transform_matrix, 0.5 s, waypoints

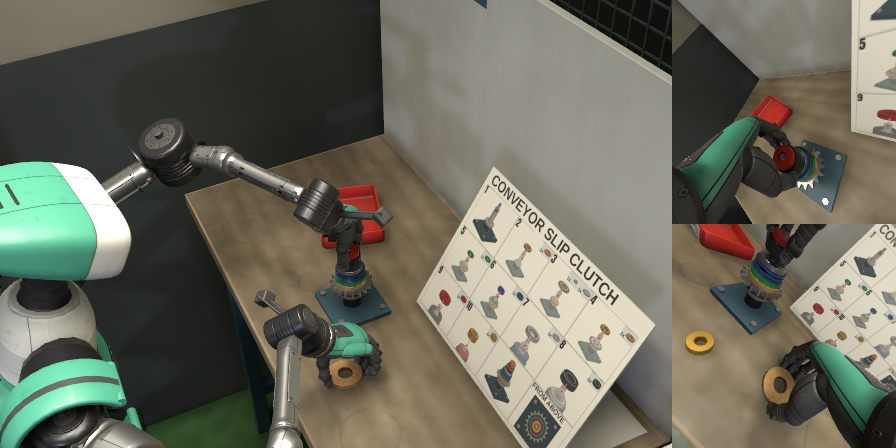R 513 -126 14, 0 1 -100, 97 25 1, 54, tips 15 11 125, 21 80 126, 4 81 125, -12 75 122, -27 77 110. L 594 24 127, -1 0 -100, -62 -78 1, 35, tips 15 -22 124, 24 -73 125, 6 -72 125, -9 -40 58, -21 -40 53. Base. Camera 179 -1015 1117, 28 72 -63, 91 -40 -6
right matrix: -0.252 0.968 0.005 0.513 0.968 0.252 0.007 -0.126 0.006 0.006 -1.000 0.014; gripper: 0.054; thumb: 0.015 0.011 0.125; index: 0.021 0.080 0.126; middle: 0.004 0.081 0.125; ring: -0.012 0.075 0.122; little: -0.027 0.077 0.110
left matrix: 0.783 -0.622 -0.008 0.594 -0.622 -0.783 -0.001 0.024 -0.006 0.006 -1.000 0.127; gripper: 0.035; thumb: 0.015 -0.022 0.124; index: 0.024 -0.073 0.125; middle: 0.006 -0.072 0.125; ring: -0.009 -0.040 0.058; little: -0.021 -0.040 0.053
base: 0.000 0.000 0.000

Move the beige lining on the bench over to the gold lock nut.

right matrix: -0.252 0.968 0.006 0.513 0.968 0.252 0.007 -0.126 0.005 0.008 -1.000 0.023; gripper: 0.039; thumb: 0.015 0.020 0.124; index: 0.021 0.075 0.125; middle: 0.004 0.079 0.125
left matrix: 0.778 -0.628 -0.009 0.595 -0.628 -0.778 0.000 0.024 -0.007 0.006 -1.000 0.146; gripper: 0.021; thumb: 0.015 -0.032 0.122; index: 0.024 -0.067 0.124; middle: 0.006 -0.067 0.124; ring: -0.010 -0.041 0.057; little: -0.022 -0.042 0.051
